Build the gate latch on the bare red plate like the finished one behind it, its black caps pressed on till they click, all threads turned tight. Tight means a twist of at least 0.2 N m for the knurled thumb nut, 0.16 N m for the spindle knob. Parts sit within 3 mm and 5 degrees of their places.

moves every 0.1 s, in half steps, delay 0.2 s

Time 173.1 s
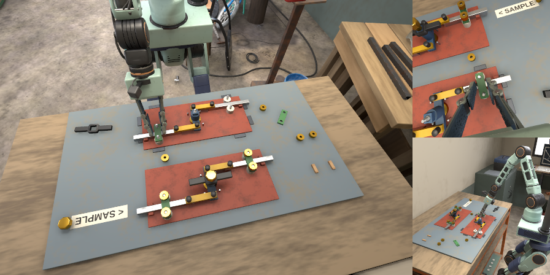C558 R462638342508593464403500478029e451496412

R585452516508516502504e578476539
R614466522512520502500e584484528
R624478524512522502505e576494516
R630486525512524500500e571502504
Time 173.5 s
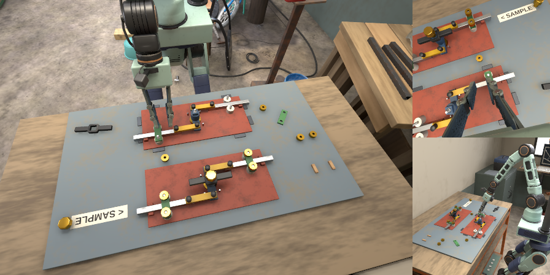C558 R475627344505594468401500486033e464491420

R631492527512524500500e564508495
R633498528513524499500
R634500526513524499504
R632502525513524499500
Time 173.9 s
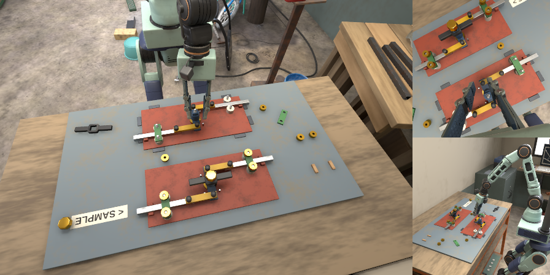C558 R503624350499597476400499503035e478493420

R631506527511524496500
R633508528511524494500
R632510525511522494500
R630514525511522494500
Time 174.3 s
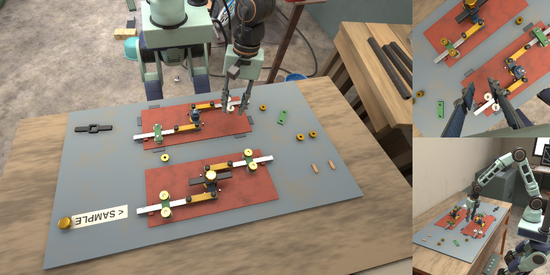C558 R535625356497599487403500524039e492499415

R630518525511522494500
R626524524511522494500
R610528523509520494500
R578532516505514495500
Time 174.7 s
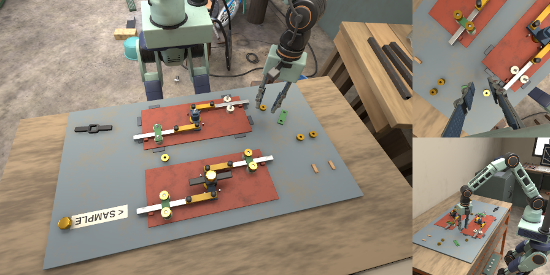C558 R560628361498600495407500538039e508510410

R543532507503508496500
R516520501
hold
hold
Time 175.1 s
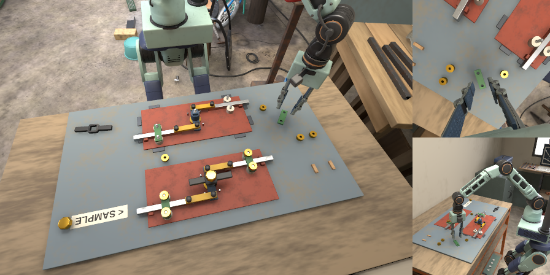C558 R574635364499600500411500546039e515517408

hold
hold
R498526500500494498500
R498548500498490498500e504520480
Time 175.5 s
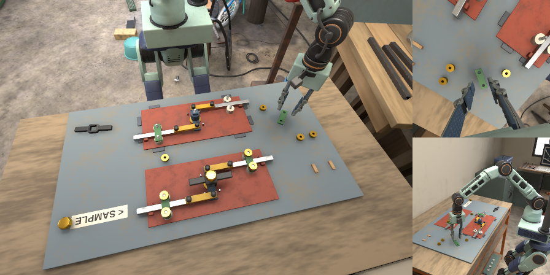C558 R574635364500600499411500546039e515517408

R498550500
R500532500500498500500
R500516500
hold
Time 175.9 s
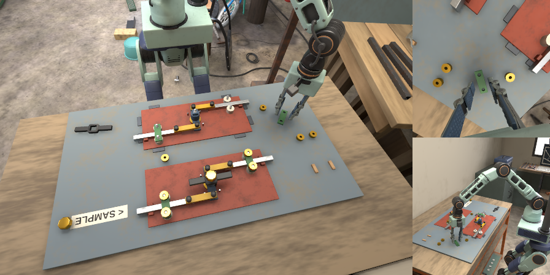C558 R574643364501600499409501542039e516521404

hold
R500500500500500500470
hold
R500502500
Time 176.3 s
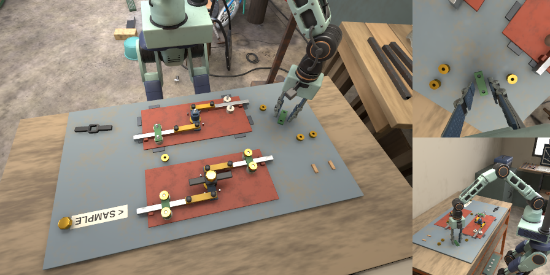C558 R574645364501600499409501542039e516521404

hold
hold
hold
hold
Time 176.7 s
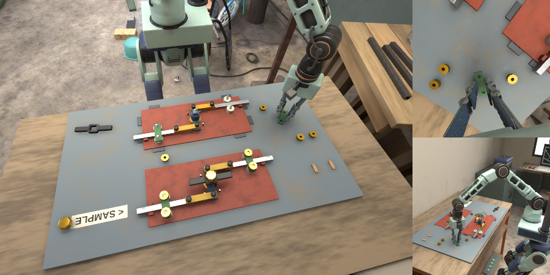C558 R574645364501600499409501542021e516521404

hold
R494480501500498500500
R483458505500494500500
R453444511500482500500
R423446517500470500500
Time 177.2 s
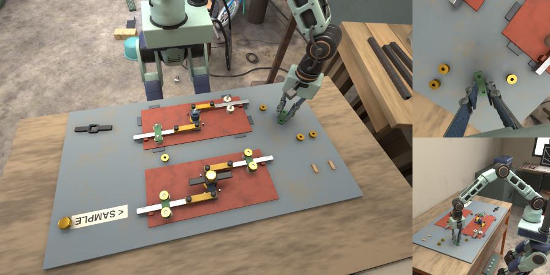C558 R573642364501600499409501541021e514518405

R399456522500462500500
R389468524502458502500
R384480527502456502500
R384488527502456502500
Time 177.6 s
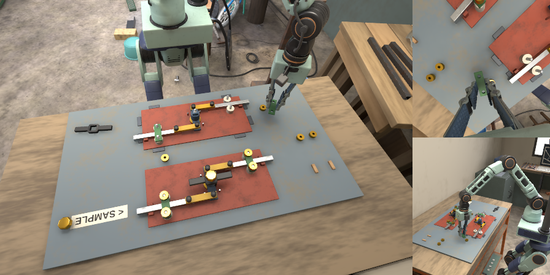C558 R556632368502600498402502519021e499504410

R391498524502460502500
R402508520502464502500
R432518514502474502500
R463522509500486502500
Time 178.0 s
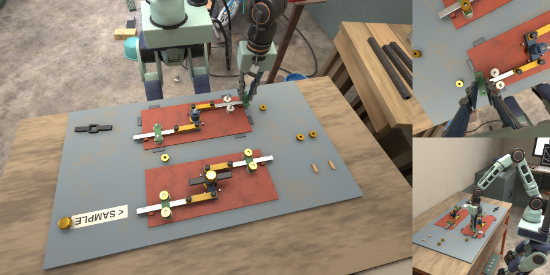C558 R532630374501600499401501487021e484496415

R487516503500494502500
hold
hold
hold
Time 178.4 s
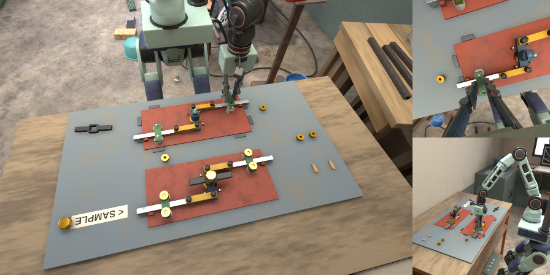C558 R524634375500600499403500478021e483496415

hold
R500504500
R500508500
R498514500
R500520500
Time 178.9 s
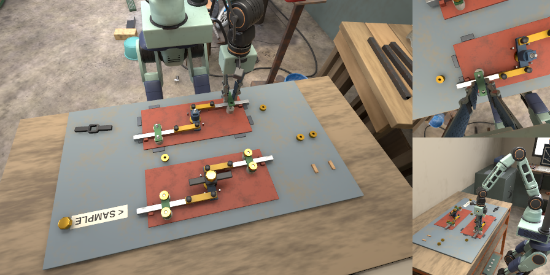C558 R524635375500600499402500478021e484497414

R500522500
R500520500
hold
R500508500
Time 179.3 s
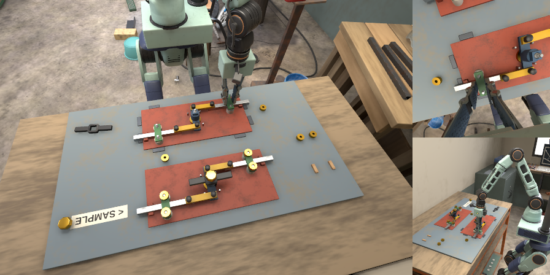C558 R524638375500600498402500478021e485498412

hold
hold
R500500498
R502494498
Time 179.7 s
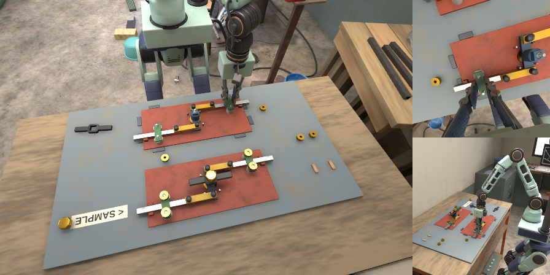C558 R524639375500600499402500478021e486499411

R502496500
R502500500
R500502498
R499502496
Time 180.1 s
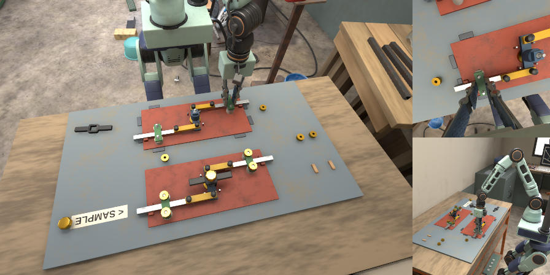C558 R524639375500600499402500478021e486499411

R498502500
R498500502
R500500502
R502500502
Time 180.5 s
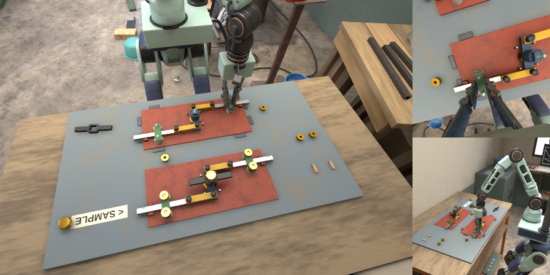C558 R524639375500600499402500478021e486499411

hold
R500500498
hold
hold
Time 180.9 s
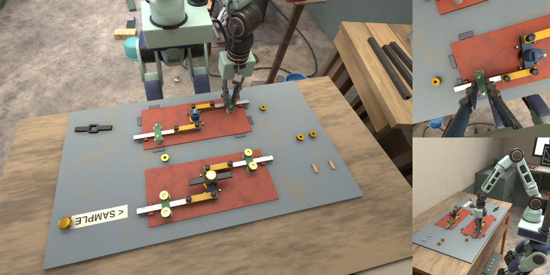C558 R524639375500600499402500478021e486499411

hold
R500502500500500500510
R500502500500500500508
hold
hold
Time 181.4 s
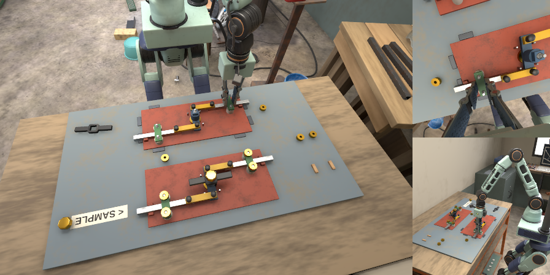C558 R524640375500600499402500478025e486499411

hold
hold
R502478500
R508456500500492500505
R537448498500466500500
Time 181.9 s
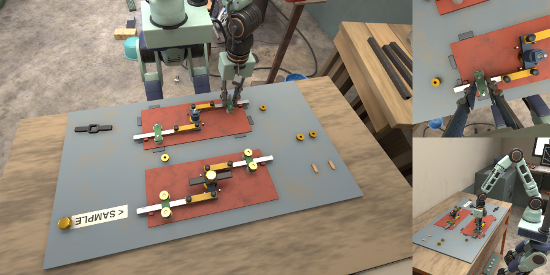C558 R524639375500600499402500478029e485498412

R568454498502438500512
R589474496502418500500
R599492494500408500500e523532456
R597510496500410500500
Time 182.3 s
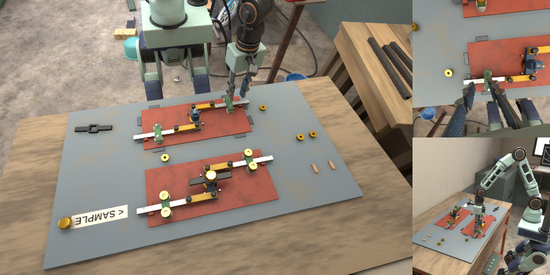C558 R534629375500600499415500448042e485498412

R589518496500418498500
R564526499500442498500
R533526497500468498500
R513516499
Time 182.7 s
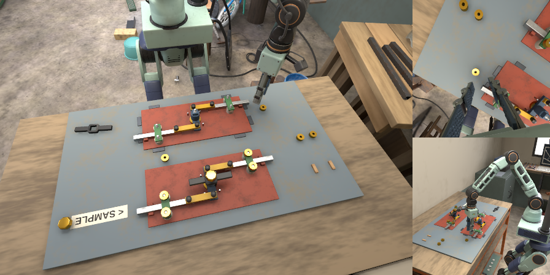C558 R554631374500600500462500407041e493507402

R504504501498498498500
R500500500
hold
R498500500500500500500
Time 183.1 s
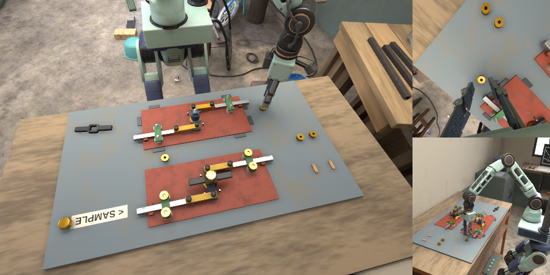C558 R557634374501600499471500404041e494509401

R500500500
R500500500
hold
R500504500
R500524500
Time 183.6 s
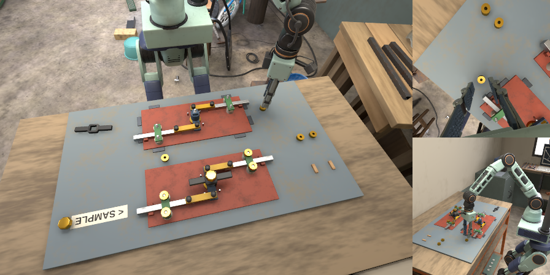C558 R557634374501600499471500404041e494509401

R500546500
R500548500
R500534500
R500518500
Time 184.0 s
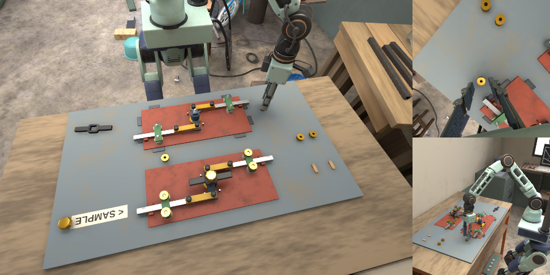C558 R557641373501600499471500404041e497512398

hold
hold
R500500500500500502470
hold
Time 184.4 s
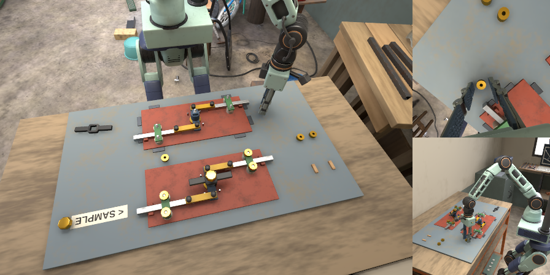C558 R557644373501600499471500404041e498513398

hold
R498500500
hold
R500500500
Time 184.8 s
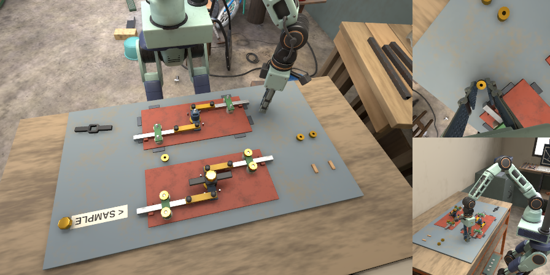C558 R557644373500600499471499404024e498514398

hold
hold
R493482503500484498500
R485464503500462498500
R472458506500436500500
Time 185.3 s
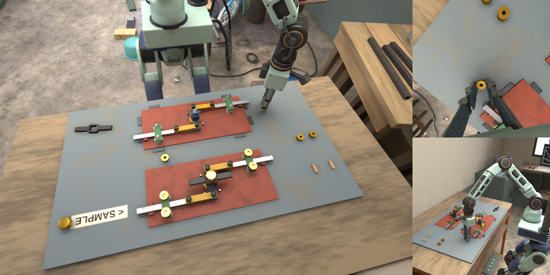C558 R557644374500600499472499404024e497513398

R466466507500416500500
R461474508502408500500
R460478508502406502500
R460482508500402502500
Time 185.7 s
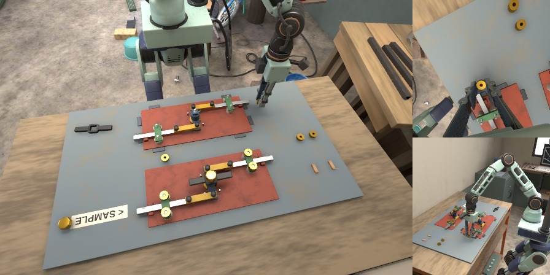C558 R551636375501600499523499403024e486508398

R461484508500404500500e445496489
R461486508502404500500
R460488508502404500500
R459490510500402500500
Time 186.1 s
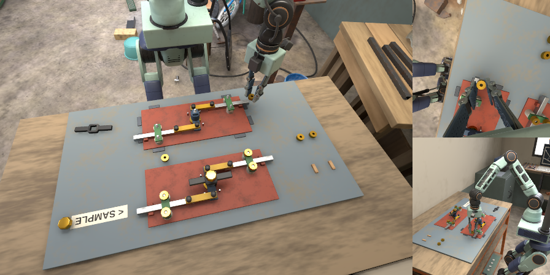C558 R541631377501600499586499450024e474507396

R459492510500402500500
R461494508502404500500
R461496508502404500500
R461500508500404500500e444520484
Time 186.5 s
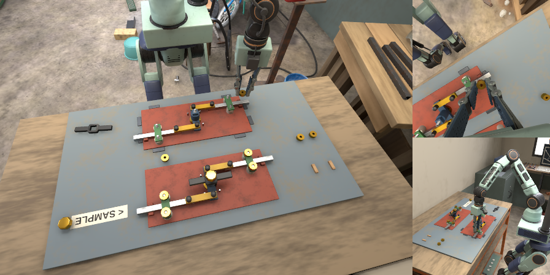C558 R533630379501600499599499512024e463507394

R461506508500406500500
R470514506500428500500
R479520504500450500500
R491516502500474502500
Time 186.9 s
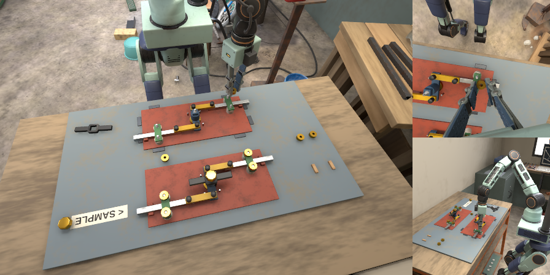C558 R525630380501600499569500572024e452512391

R498506502
hold
hold
hold
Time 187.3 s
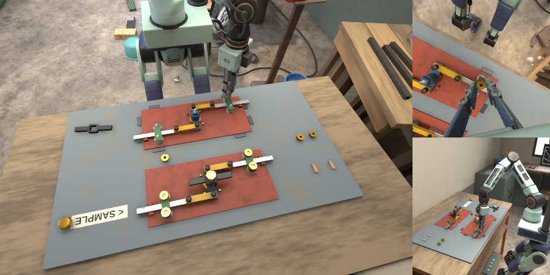C558 R523633381500600499556501583024e451513390

R500504498
R500508498
R500510500
R500512500
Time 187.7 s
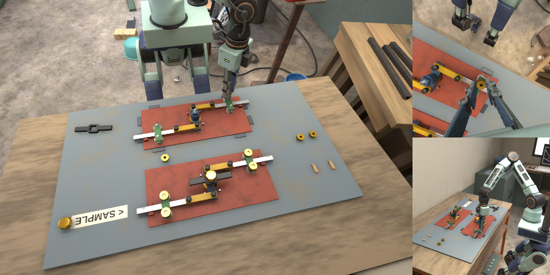C558 R523633381500600499557501582024e452513389

R500512500
R500510500
R500506500
hold
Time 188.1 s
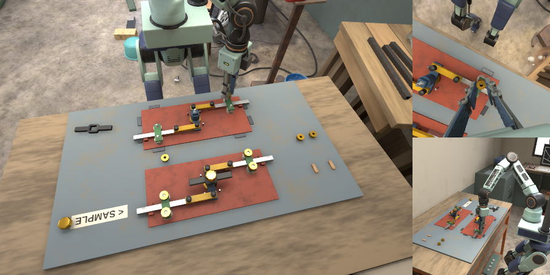C558 R523636381500600499557501582024e452514388

hold
R500504500500536498500
R500504500500574500500
R500504500500600500500
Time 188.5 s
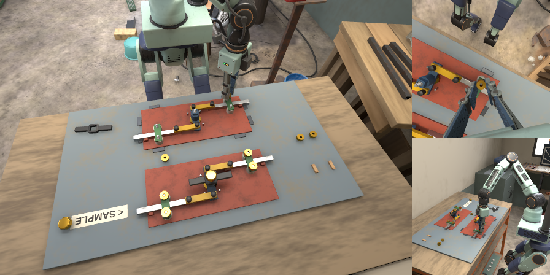C558 R523636381501600499570500571024e453514389

R500504500500614500500
R500504500500620500500e535472528
R500504500500622502500
R500504500500622502500
